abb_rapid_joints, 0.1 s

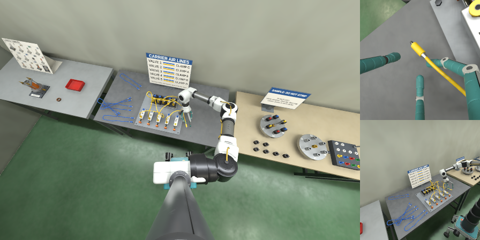R joints 71 25 -95 72 -88 97 -149, 424 -100 47, -46 -14 -88, 83 26 -48, 45, tips 0 -48 200, 17 10 200, -17 10 200. Torso joints 499. Base. Head -2 69. Camera 34 -9 1138, 36 -1 -93, -4 -100 0
MoveAbsJ [70.6,25.3,-95.5,72.3,-88.2,96.5,-149.1], vmax, fine, tool0;
g_MoveTo 45.5;
Set_thumb [0.0,-47.6,199.9];
Set_index [17.3,10.2,199.9];
Set_middle [-17.1,9.9,199.8];
Set_torso [498.8];
Set_base [0.0,0.0,0.0];
Set_head [-2.1,68.8];

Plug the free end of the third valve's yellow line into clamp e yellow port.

MoveAbsJ [70.7,25.2,-95.5,72.2,-88.2,96.6,-149.1], vmax, fine, tool0;
g_MoveTo 45.4;
Set_thumb [0.0,-47.4,199.9];
Set_index [17.1,10.1,199.9];
Set_middle [-17.0,9.9,199.9];
Set_base [0.0,-0.1,0.0];
